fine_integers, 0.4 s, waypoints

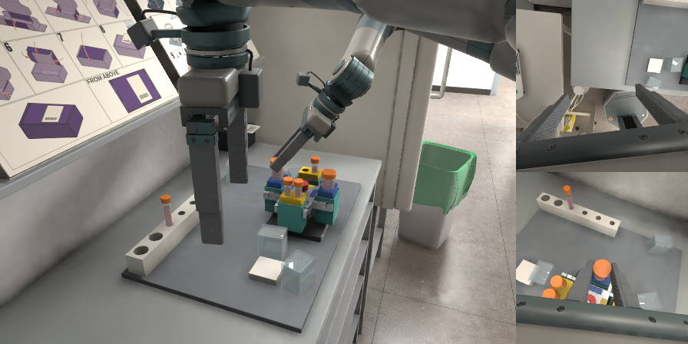R 628 -254 1066, 62 2 -79, 2 -100 -1, 33. L 635 204 1231, 0 0 -100, 0 -100 0, 128. Base. Camera 523 620 1484, 15 -88 -45, -99 -16 -2
62823,-25403,106642,-29519,-226,-10223,3262,63521,20387,123058,-31411,-1,31,12800,0,0,0

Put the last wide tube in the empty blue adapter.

62807,-25436,105833,-29515,-223,-10174,2780,63530,20395,123050,-31424,-2,21,12800,-1,-6,-4
